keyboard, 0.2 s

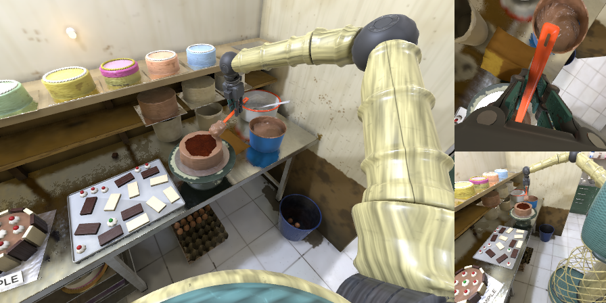R 42 505 828, 13 98 15, 76 0 -65, 18. Base. Camera 1641, 0 69 73, 100 0 0

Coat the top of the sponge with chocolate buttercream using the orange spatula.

> a32 f6 s26 k3 e1 j2 x17
